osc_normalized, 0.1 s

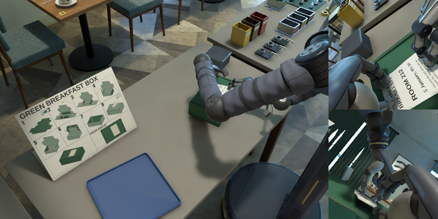R 373 -17 111, 82 3 -57, 57 3 82, 19, tips 15 30 124, 24 64 125, 6 64 125, -10 40 66, -21 39 60. L 481 -17 93, 1 0 -100, -4 100 0, 22, tips 16 -29 122, 23 -65 124, 6 -67 124, -10 -41 65, -21 -40 58. Base. Camera 37 1020 1071, 39 -57 -72, -82 -57 0

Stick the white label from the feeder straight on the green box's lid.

[-0.070, -0.006, 0.018, 0.000, 0.000, 0.000, 0.60, 0.000, 0.000, 0.000, 0.000, 0.000, 0.000, 0.000, 0.000, 0.000, 0.000, 0.000, 0.000, 0.000, 0.000, 0.000, 0.001, 0.000, 0.005, 0.000, 0.000, 0.000, 0.37, 0.000, 0.000, 0.000, 0.000, 0.000, 0.000, 0.000, 0.000, 0.000, 0.000, 0.000, 0.000, 0.000, 0.000, 0.000, 0.000, 0.000, 0.000]
